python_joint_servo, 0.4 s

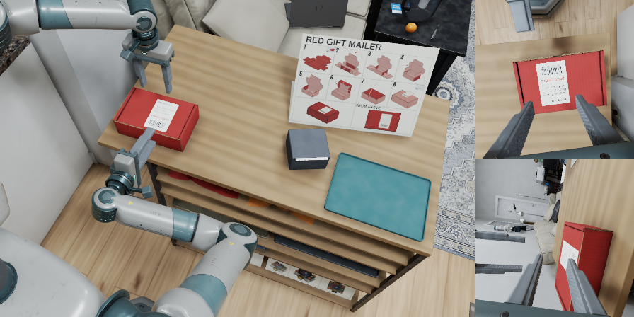R joints 47 4 -90 115 -31 -99 -12, 574 128 1004, 97 15 -21, -21 -3 -98, 40. L joints 108 25 -118 77 111 -75 54, 713 185 1065, 0 0 -100, -15 99 0, 70. Torso joints 777. Base. Camera 66 -375 2003, 48 21 -85, 44 -90 3
right.servo_j([0.828, 0.071, -1.574, 2.004, -0.535, -1.736, -0.206])
right.gripper.move(0.040)
left.servo_j([1.889, 0.441, -2.058, 1.349, 1.938, -1.306, 0.941])
left.gripper.move(0.070)
torso.move(0.777)
base.move(0.000, 0.000, 0.000)

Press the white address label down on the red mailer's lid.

left.servo_j([1.887, 0.435, -2.057, 1.345, 1.938, -1.307, 0.943])
